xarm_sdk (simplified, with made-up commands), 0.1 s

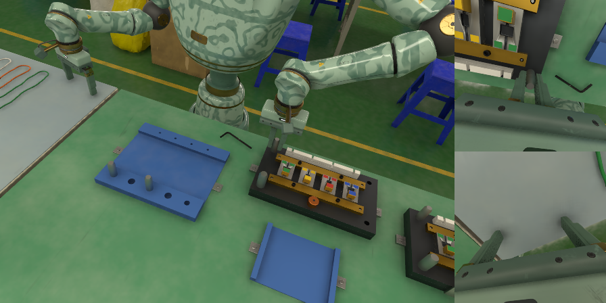R 359 -310 14, 0 0 -100, 0 -100 0, 110. L 199 329 56, 0 0 -100, 28 -96 0, 17. Base. Camera 794 529 644, -59 -35 -73, -60 80 11
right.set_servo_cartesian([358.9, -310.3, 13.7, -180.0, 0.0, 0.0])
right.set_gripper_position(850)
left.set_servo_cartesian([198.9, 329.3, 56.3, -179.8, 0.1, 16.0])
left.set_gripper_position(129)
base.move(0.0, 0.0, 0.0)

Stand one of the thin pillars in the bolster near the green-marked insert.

right.set_servo_cartesian([359.0, -310.1, 13.5, -180.0, 0.0, 0.0])
left.set_servo_cartesian([199.1, 329.4, 56.0, -179.9, 0.1, 16.1])
left.set_gripper_position(245)
base.move(-0.1, 0.1, 0.0)
